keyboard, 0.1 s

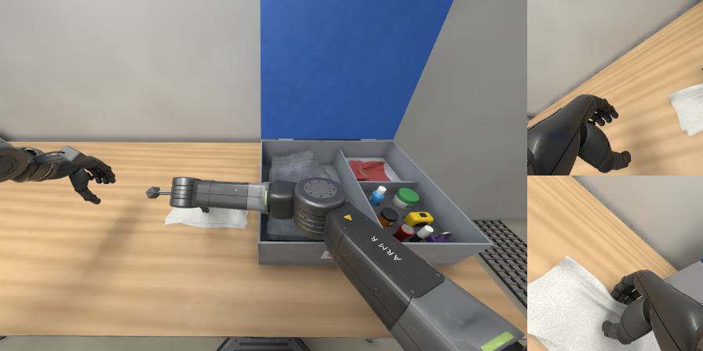R -199 511 393, 0 100 5, 1 -5 100, 40, tips 14 19 124, 21 74 125, 4 74 125, -13 75 122, -28 77 109. L -441 360 324, 0 100 0, 17 0 -99, 59, tips 15 -10 124, 21 -84 125, 4 -84 126, -12 -85 122, -28 -87 109. Base. Head 0 38. Camera 528, 0 69 73, 100 0 0

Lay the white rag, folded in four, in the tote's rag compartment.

R> s1 z4
